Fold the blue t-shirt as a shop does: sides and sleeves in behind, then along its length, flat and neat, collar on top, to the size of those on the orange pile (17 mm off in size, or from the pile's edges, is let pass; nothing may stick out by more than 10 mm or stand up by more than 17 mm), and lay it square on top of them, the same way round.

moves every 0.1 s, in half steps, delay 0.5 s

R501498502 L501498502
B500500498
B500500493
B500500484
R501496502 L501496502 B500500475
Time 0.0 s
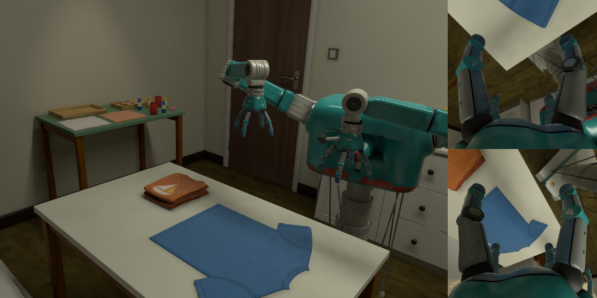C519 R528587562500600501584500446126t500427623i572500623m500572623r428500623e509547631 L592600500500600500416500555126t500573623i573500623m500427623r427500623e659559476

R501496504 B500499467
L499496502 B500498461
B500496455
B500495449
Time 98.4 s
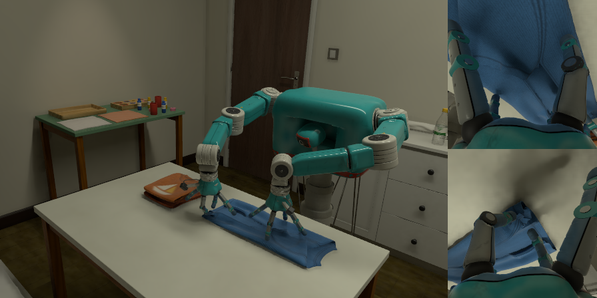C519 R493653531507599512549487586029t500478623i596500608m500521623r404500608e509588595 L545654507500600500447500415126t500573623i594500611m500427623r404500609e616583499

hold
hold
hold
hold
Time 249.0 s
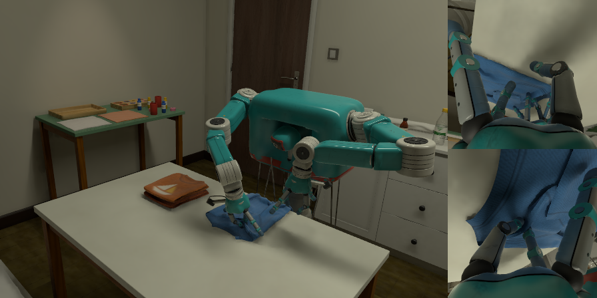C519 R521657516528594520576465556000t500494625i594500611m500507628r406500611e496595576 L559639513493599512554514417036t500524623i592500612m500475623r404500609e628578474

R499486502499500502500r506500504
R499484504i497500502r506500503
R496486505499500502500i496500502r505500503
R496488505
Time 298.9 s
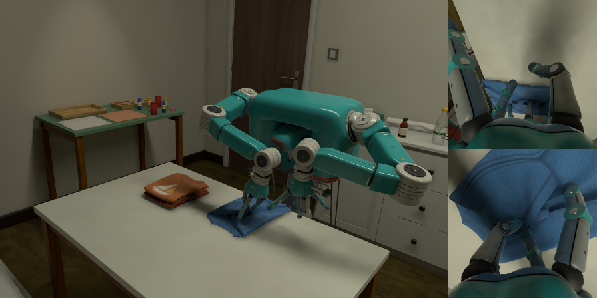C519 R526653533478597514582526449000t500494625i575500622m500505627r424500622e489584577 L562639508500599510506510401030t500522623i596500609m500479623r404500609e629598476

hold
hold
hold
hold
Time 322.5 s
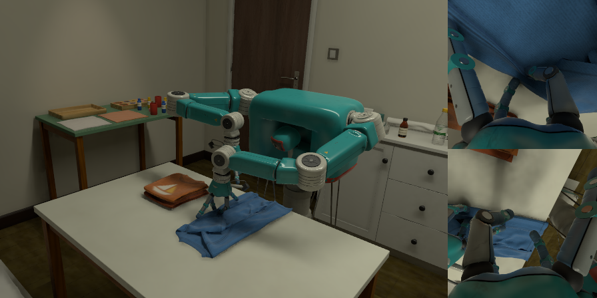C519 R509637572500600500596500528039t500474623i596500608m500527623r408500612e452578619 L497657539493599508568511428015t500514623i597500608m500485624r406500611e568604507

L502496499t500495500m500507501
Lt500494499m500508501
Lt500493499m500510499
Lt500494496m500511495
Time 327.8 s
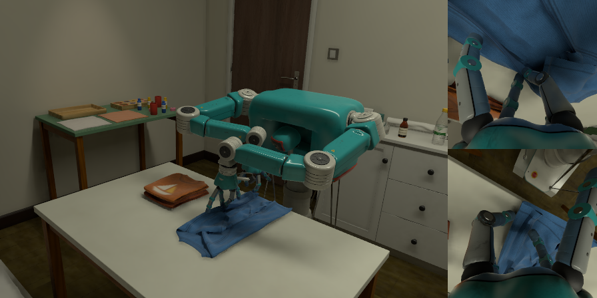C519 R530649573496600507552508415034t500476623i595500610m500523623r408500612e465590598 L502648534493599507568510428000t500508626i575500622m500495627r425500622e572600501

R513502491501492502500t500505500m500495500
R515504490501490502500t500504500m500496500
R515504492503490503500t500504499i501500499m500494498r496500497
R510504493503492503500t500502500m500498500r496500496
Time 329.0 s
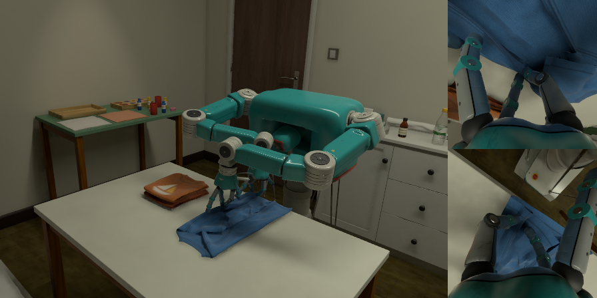C519 R534653570492599511560514421017t500484622i595500610m500515622r405500609e471592592 L502648534493599507568510428000t500508626i575500622m500495627r425500622e572600501

R502508501
hold
hold
hold
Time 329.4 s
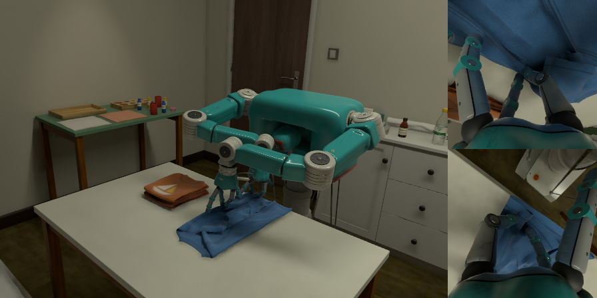C519 R534655569491599511561514422019t500484623i595500610m500516623r404500608e472592591 L502648534493599507568510428000t500508626i575500622m500495627r425500622e572600501

R499498502t500506500m500495500
hold
Rt500506500m500495500
Rt500506500m500494500
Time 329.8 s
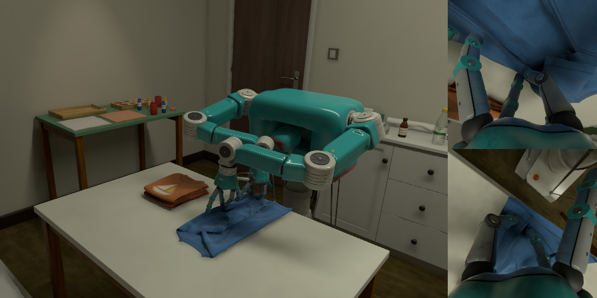C519 R534657569491599511561514422019t500484623i595500610m500516623r404500608e472594591 L502648534493599507568510428000t500508626i575500622m500495627r425500622e572600501

Rt500506500m500494500
Rt500506500m500494500
Rt500506499m500494499
Rt500506499m500492501
Rt500507499m500491501
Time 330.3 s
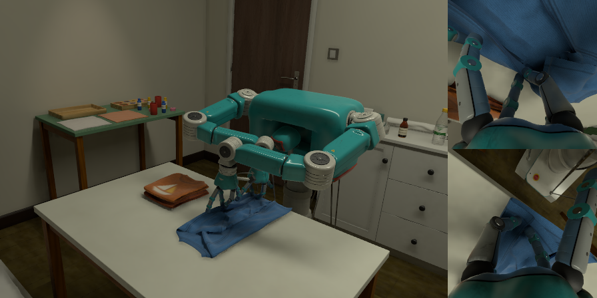C519 R534657570491599511561514422009t500490624i595500610m500512623r404500608e472594591 L502648534493599507568510428000t500508626i575500622m500495627r425500622e572600501

Rt500504498m500491499
Rt500512494i501500499m500485492r502500502
Rt500518489i498500502m500476486r505500504
Rt500521487i495500504m500472482
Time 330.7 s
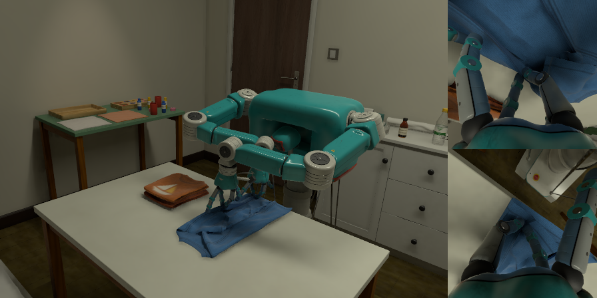C519 R534657570491599511561514422000t500495624i595500610m500508625r404500608e472594591 L502648534493599507568510428000t500508626i575500622m500495627r425500622e572600501

Ri494500505m500472483r505500504
R502500501i494500505r505500504
Ri495500504r505500504
R502500501r506500504
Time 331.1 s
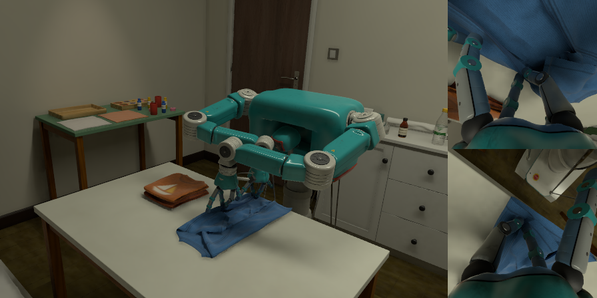C519 R534656569491599511561514422000t500494626i594500610m500506627r404500609e472593591 L502648534493599507568510428000t500508626i575500622m500495627r425500622e572600501

R504498499r506500504
R505496497i498500501r506500504
Rr506500503
Rr505500503
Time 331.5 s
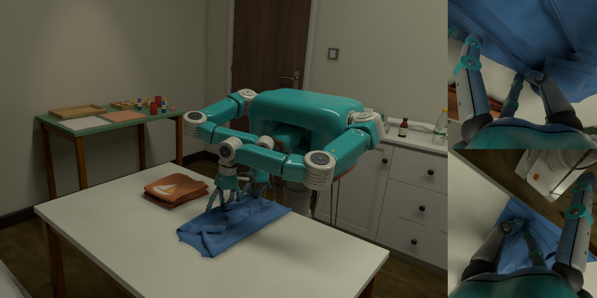C519 R534656569491599511561514422000t500494626i588500615m500505627r410500614e472593591 L502648534493599507568510428000t500508626i575500622m500495627r425500622e572600501

R502496501
Rr504500502
Rr502500501
hold
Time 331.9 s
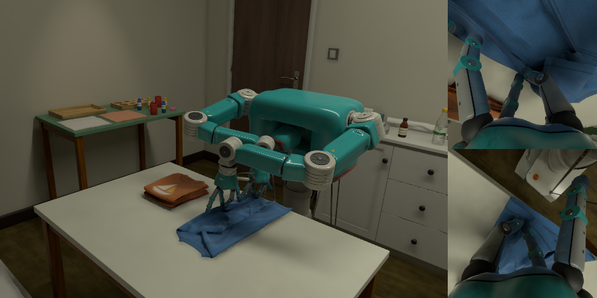C519 R535656569491599511561514422000t500494626i584500618m500505627r417500618e473593591 L502648534493599507568510428000t500508626i575500622m500495627r425500622e572600501

Rr501500500
hold
Rr502500500
Rr502500501
R502496501
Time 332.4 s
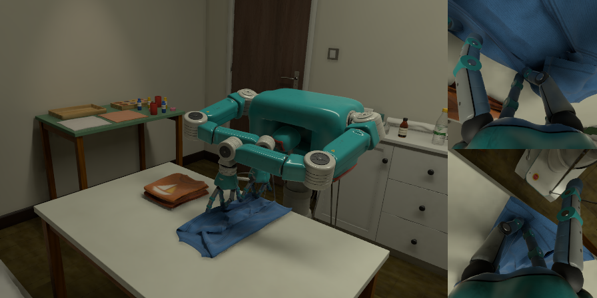C519 R535656569491599511561514422000t500494626i581500620m500505627r423500621e473593591 L502648534493599507568510428000t500508626i575500622m500495627r425500622e572600501

R504494499500502500500
R507492498500504500500
R509492496500504500500
R509490496500504500500
R511488497498506499500
R509490496498506499500
R507492498500504500500
R504494499500502500500
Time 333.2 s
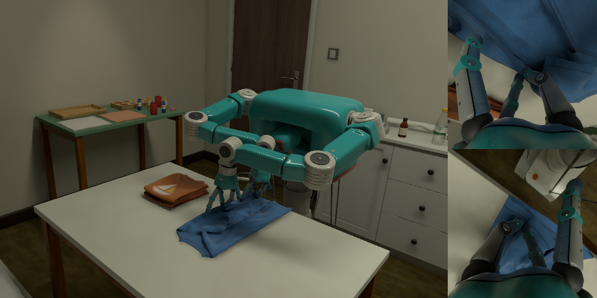C519 R536655568491599512560514421000t500494626i581500620m500505627r425500622e473593590 L502648534493599507568510428000t500508626i575500622m500495627r425500622e572600501

hold
R502496501
hold
hold
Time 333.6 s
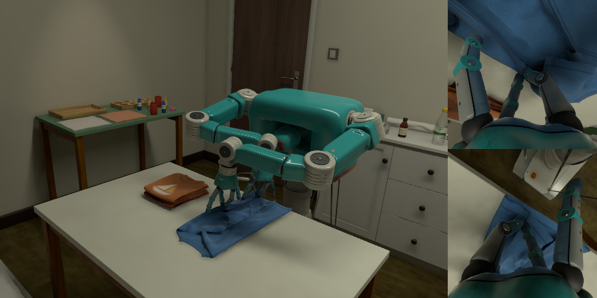C519 R538653567492599511557514419000t500494626i581500620m500505627r425500622e474593589 L502648534493599507568510428000t500508626i575500622m500495627r425500622e572600501

hold
R504498499500502500500 L505498497
R507498498 L508500494502500501500
R509498496500502500500 L508502494501500502500
R507498496500504500500 L505502495501500502500
R507498496 L505502495501502502500
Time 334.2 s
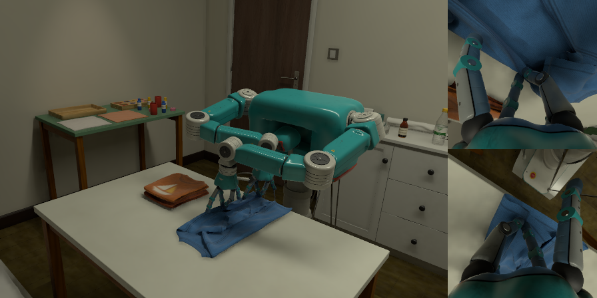C519 R538653567492599512556514418000t500494626i581500620m500505627r425500622e475592589 L502648534493599507568510428000t500508626i575500622m500495627r425500622e572600501

R507498498499502502500 L507504496501502502500
R507498498 L507504496502500501500
R507498498500502500500 L505504497502500501500
R507500498 L502504499
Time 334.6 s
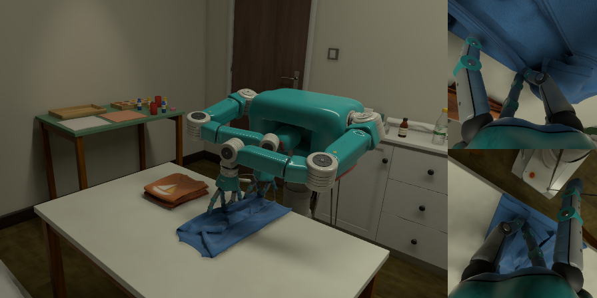C519 R540653566493599512554514417000t500494625i581500620m500505627r425500622e476593588 L503649533492599508568511428000t500508626i575500622m500495627r425500622e574601499

R507500498 L505506497
R505502497 L505506497
R505502497 L504506499
R505504497 L504508499
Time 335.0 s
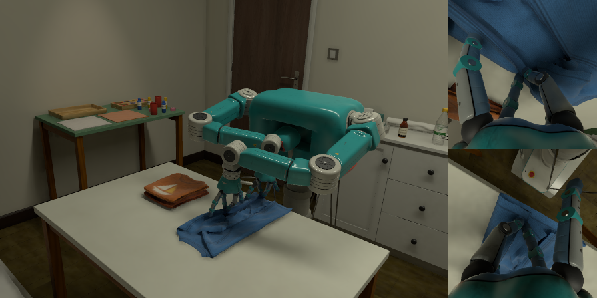C519 R541653565492599512553514416000t500495625i581500620m500506627r425500622e477593587 L504650531491599510568513427000t500508626i575500622m500495627r425500622e576602498

R505504497 L504508501
L502504501
hold
hold
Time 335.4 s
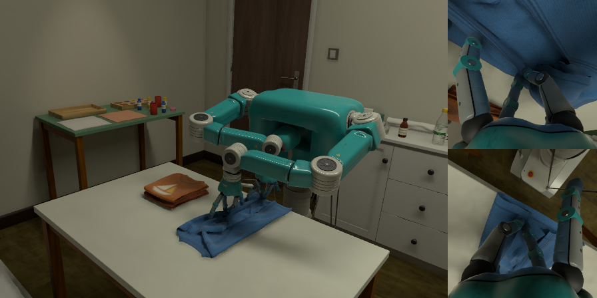C519 R542654564493599512553514416000t500495625i581500620m500506627r425500622e478593586 L505652531491599510567514427000t500508626i575500622m500495627r425500622e577603497

hold
R503502497498506499500t500519488 L499502502500504500500t500480488m500528483
R504506493496512499500t500512492m500481488r494500497 L499506504499508502500t500488492i506500497m500518490r495500497
R504504493496516499500t500499496i508500494m500498494r488500494 L498506506498512499500t500506497i514500492m500497496r488500494
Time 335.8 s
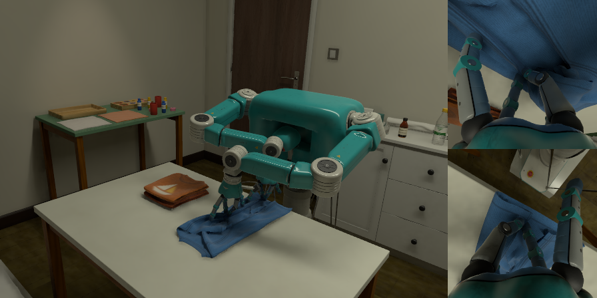C519 R542655564493599512553514416000t500495625i581500620m500506627r425500622e479594585 L505654530491599510567514427000t500508626i575500622m500495627r425500622e577604497

R504500495496516499500t500487499i513500491m500510496r481500488 L496502505498512499500t500516498i516500490m500481496r482500489
R504500495496516499500t500488498i513500491m500514497r485500489 L496500507498512499500t500518498i515500491m500477496
R502500494496516499500t500488499m500513497 L498500508498512499500t500515499i511500492m500477497r490500492
R501498496496514499500t500496500i504500497m500507500r494500495 L500500506498512499500t500506499m500488499r494500495
R499498498496514499500t500500501i504500496m500502500r495500496 L500498506498512499500t500501500m500496500
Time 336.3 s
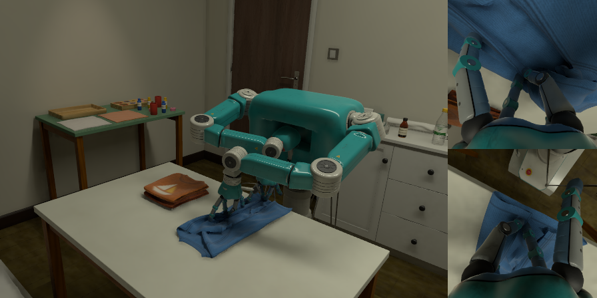C519 R543656563494599511547513413000t500495625i581500620m500506627r423500621e479595586 L505655531491599510564514425000t500508625i577500621m500495627r423500621e577605498

R500498500496510499500t500500501 L498496508m500500501
Rt500506497i501500499m500491496r499500499 L496496507499502498500
R501496502496500499500t500511494i499500501m500484492r504500503 L498496508
Rt500511494i496500503m500484492r506500505 L498496506
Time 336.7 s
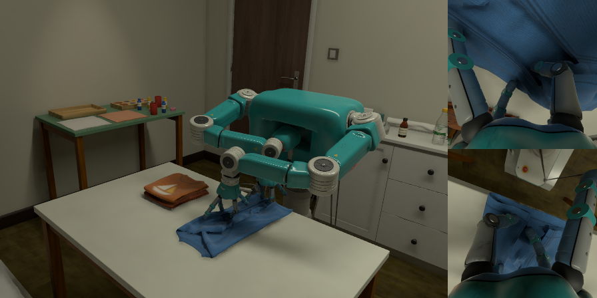C519 R543656561496600509536510407021t500482622i593500612m500516622r408500613e479596586 L504656532493599510557512419037t500526623i594500610m500476622r406500611e576604499

R502498501497500497500t500506497i495500504m500491496r505500504 L498498506498500499500
R502498501t500501500i495500504m500498500r505500504 L498498506
R499496502496500499500t500499501i495500504m500502502r505500504 L499496504498500499500
Rt500498502i497500502m500504503r506500504
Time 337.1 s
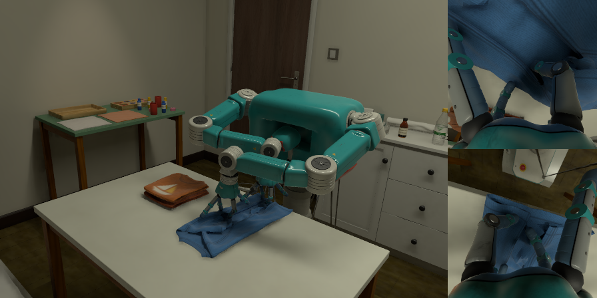C519 R543656561497600507531508405019t500483623i593500612m500516622r404500609e478597587 L504656533494599509553511416039t500526623i596500608m500474623r403500608e574604500

Rt500498502i500500499m500504503r503500502
Rt500498502i503500498m500504503r499500499
Rt500494503i508500494m500509504r492500494
Rt500495502i510500493r491500493
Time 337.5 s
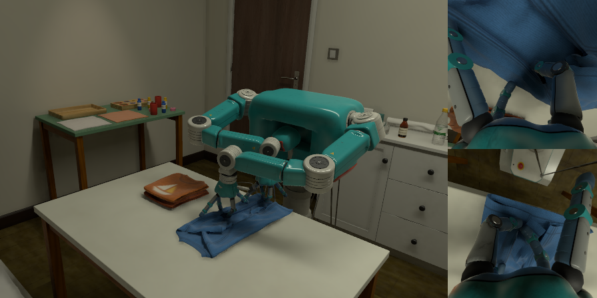C519 R543656561499600504531505405001t500491619i588500616m500505617r411500614e477597588 L503656534495600508553510416038t500526623i596500608m500474623r403500608e573603501

Ri505500495r492500493
Ri504500497r495500495
Ri503500497r497500497
Rm500501500 Lt500501500m500499500
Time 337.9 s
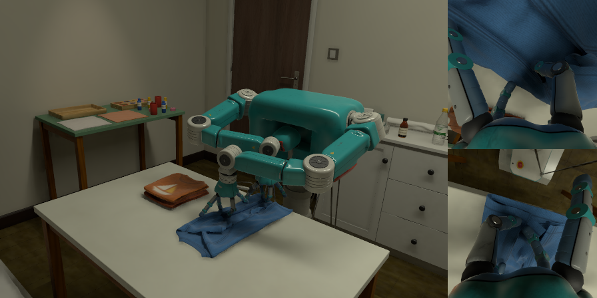C519 R543656561499600503531504405007t500488622i588500616m500509621r414500616e477597588 L503655534495600508553509416038t500526623i596500608m500474623r403500608e573603501

R501492502500498500500t500498500m500502500r499500500 L501492502t500503500m500497500
R501484502500494500500 L501482502498502499500
R502478501500492500500t500499500 L502476501498504499500
R501476502500492500500 L502476501498504499500
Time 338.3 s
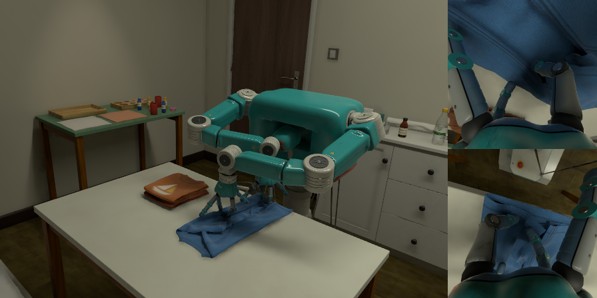C519 R543656561499600503531504405018t500484623i595500610m500516623r405500609e477597588 L503655534495600508553509416038t500526623i596500608m500474623r403500608e573603501

R499478502500492500500 L502476501
R499480502500492500500 L502476501499502498500
R499480502498486499500 L502478499499506498500
R499480504498480499500 L504480499498508499500
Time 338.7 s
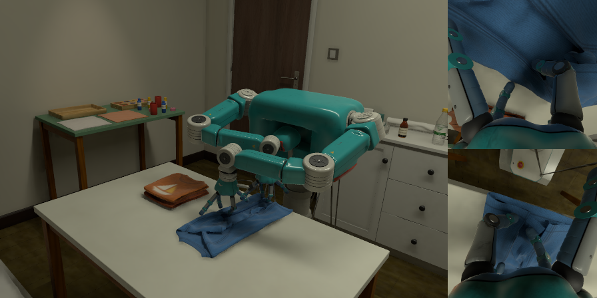C519 R543654561499600503534504406022t500482623i596500608m500517623r403500608e477596588 L503653534495600507553508415043t500528623i596500608m500472623r403500608e572602501

R496480505500476500500 L509482496498510499500
R494480507500472500500 L514482494498512499500
R489482509498470499500 L519482493498514499500
R487482511498468499500 L523484492500514500500
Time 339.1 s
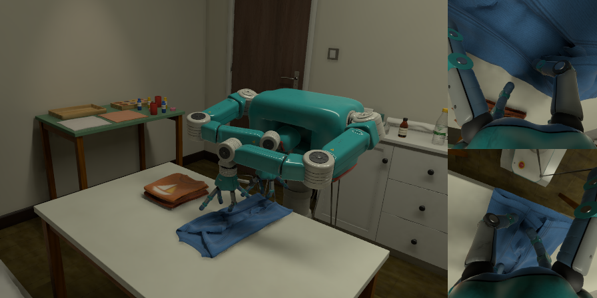C519 R543650561499600503540503409022t500482623i596500608m500518623r404500609e476593588 L504649534497600506551507414044t500529623i596500608m500471623r403500608e572599501

R486482513498468499500 L527484491500514500500
R484484514501470498500 L530484488499514498500
R481484516501470498500 L530486488499514498500
R481486516498470499500 L530486490498512499500
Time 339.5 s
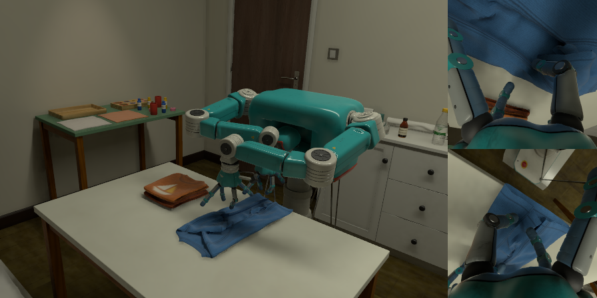C519 R542646562499600502558502418022t500482623i596500608m500518623r404500609e475590588 L506645533497600505543505410044t500529623i596500608m500471623r403500608e572597499

R484486514498468499500 L532488490498512499500
R484488512498468499500 L530490490498514499500
R482490512500470500500 L527492491498516499500
R482492512500470500500 L527494491498516499500
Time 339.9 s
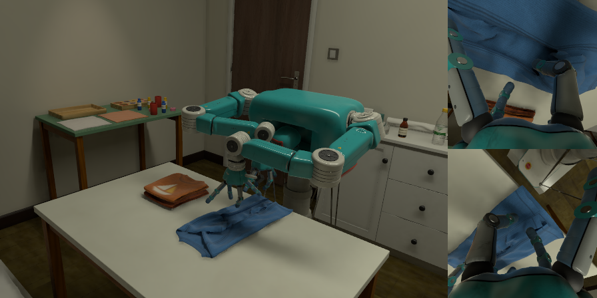C519 R538643565499600501575501434022t500482623i596500608m500518623r404500609e471587591 L512642530499600504533505406044t500529623i596500608m500471623r403500608e576596495

R482492512500468500500 L527494491498516499500
R482492512500468500500 L527494493498516499500
R483492510500468500500 L527494493500518500500
R481492509500468500500 L527494493500518500500e522506489
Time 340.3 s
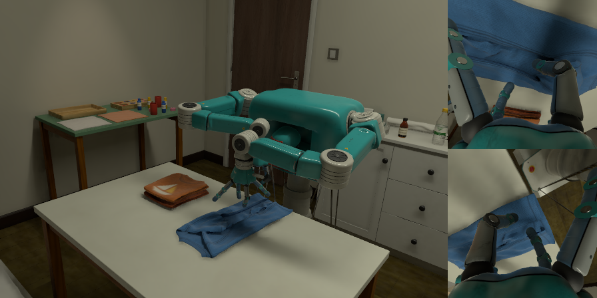C519 R534641568500600499589500454022t500482623i596500608m500518623r404500609e467585596 L518641528499600503523503403044t500529623i596500608m500471623r403500608e581595491

R481494507500468500500 L527494491498516499500
R481494507499468502500 L529496492498516499500
R479494509499468502500 L529496492498518499500
R477494508500468500500 L529496493498518499500
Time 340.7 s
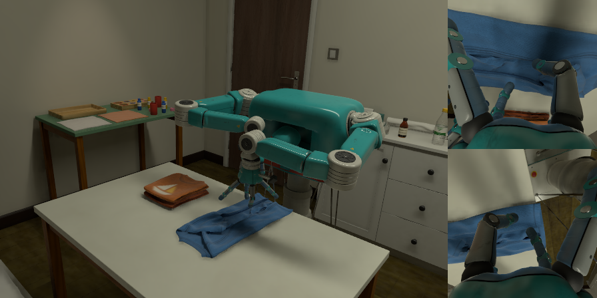C519 R529639570500600499597500477022t500482623i596500608m500518623r404500609e463583600 L524640526500600502511502401044t500529623i596500608m500471623r403500608e586594488

R478496506500468500500 L529496493498518499500
R478496506500468500500 L529496493498518499500
R484496506500476500500 L522496496500512500500
hold
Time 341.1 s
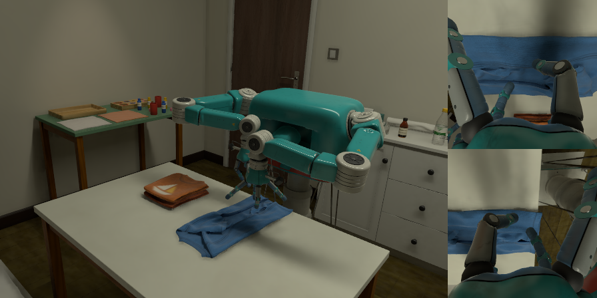C519 R525638571500600499600500502022t500482623i596500608m500518623r404500609e460581604 L530639523500600501497501400044t500529623i596500608m500471623r403500608e591595485

hold
L502498501
B495500500
B485500500
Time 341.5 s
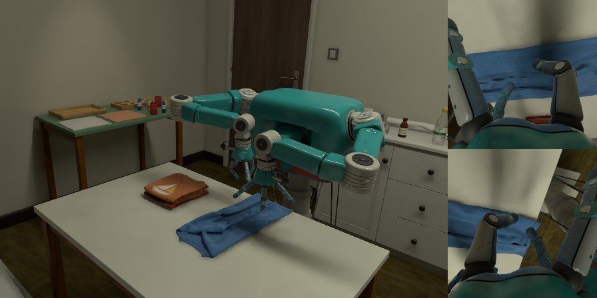C519 R520638572500600499597500526022t500482623i596500608m500518623r404500609e457580609 L536639522500600500484500401044t500529623i596500608m500471623r403500608e596594482

B477500500
B479500499
hold
hold
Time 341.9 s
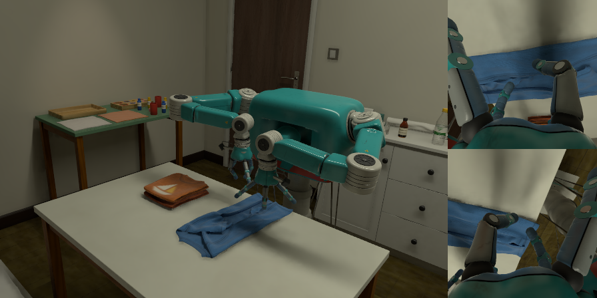C519 R519638573501600500596500528022t500482623i596500608m500518623r404500609e456580610 L537639521500600500483500401044t500529623i596500608m500471623r403500608e597594482

L495500496501500498500
hold
hold
hold
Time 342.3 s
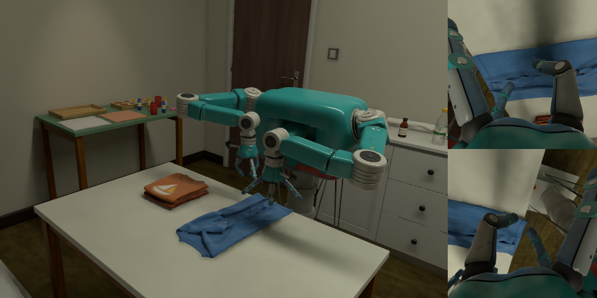C519 R526638579500600499596500528022t500482623i596500608m500518623r404500609e462580616 L543639528500600500483500401044t500529623i596500608m500471623r403500608e603594488

R501498498500498500500t500499500 L501498502t500499500m500501500
R511500499499490502500t500494500m500506500 L514500516498504501500t500495500m500505500
R519502497497482503500 L526502532496506501500
R520504495497478503500 L532506536496506501500t500497499i499500500m500505499r501500501
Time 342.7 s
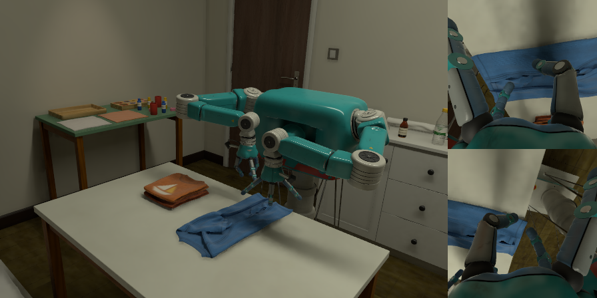C519 R525638579500600499596500528022t500482623i596500608m500518623r404500609e462580616 L543639528500600500483500401044t500529623i596500608m500471623r403500608e603594488

R518506495497476503500 L530506535498508501500t500492497i497500503m500512496r503500503
R518508495497476503500 L528506533498508501500t500497499i500500501m500504498r501500501
R520508495496476505500 L528508533496508501500t500493498i497500502m500509497r502500502
R518508497498478506500 L525510530496506501500t500504502i501500499m500495502r499500499
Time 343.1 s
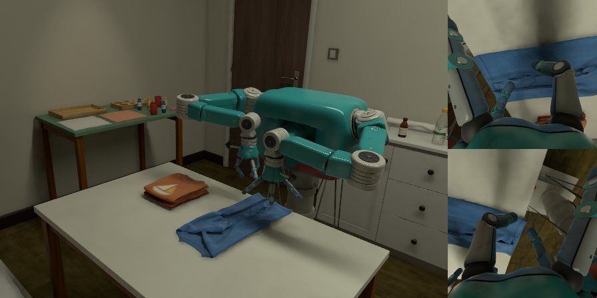C519 R526638579500600499594501533027t500479623i596500608m500520623r404500609e463580615 L544639530500600499481499402040t500526623i596500608m500473623r403500608e603594488

R516508496497478503500 L523508529496506501500t500504502i502500498e491494502
R516510496497478503500 L522508527496508501500i502500498e490480499
R515510498497476503500 L520510524496508501500i503500497r498500498e492486500
R514510496497476503500 L519510520496508501500i503500497
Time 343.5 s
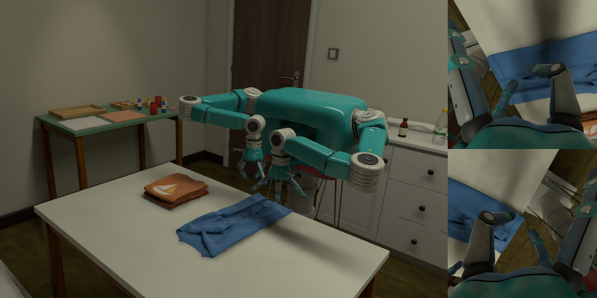C519 R530640577497600497587504549033t500477623i596500608m500524623r404500609e465581611 L550641537499600496476496403025t500520621i596500609m500481621r405500610e603596489

R514512496499478504500 L516510519496508501500i502500498
R511512497499478504500 L512512516498508501500
R511510497497478503500 L511512513498506501500
R509512496497480503500 L509512511496506501500i504500496
